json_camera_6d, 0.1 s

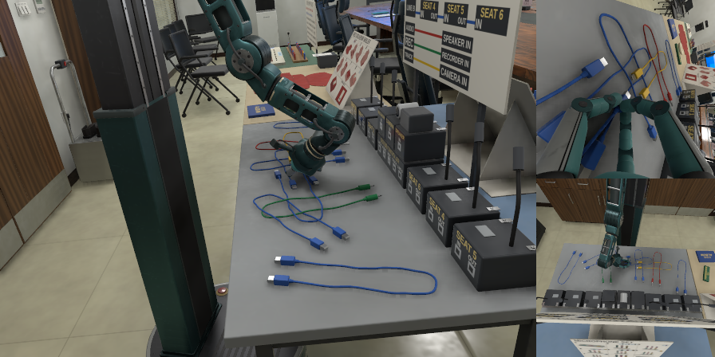R 92 -40 1182, -9 15 98, 75 -64 17, 4, tips 0 -15 152, 0 0 145, -13 8 152. Base. Camera 508, -10 -90 -43
{"arm": {"position": [0.092, -0.040, 1.182], "rotation": [-0.654, -0.754, 0.057, 0.751, -0.638, 0.169], "gripper": 0.004, "thumb": [0.000, -0.015, 0.152], "index": [0.000, 0.000, 0.145], "middle": [-0.013, 0.008, 0.152]}, "base": [0.000, 0.000, 0.000]}

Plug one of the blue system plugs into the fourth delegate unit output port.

{"arm": {"position": [0.108, -0.051, 1.152], "rotation": [-0.613, -0.786, 0.082, 0.790, -0.607, 0.086], "gripper": 0.000, "thumb": [0.000, 0.002, 0.143], "index": [-0.005, -0.003, 0.141], "middle": [0.007, -0.004, 0.139]}, "base": [0.000, 0.000, 0.000]}
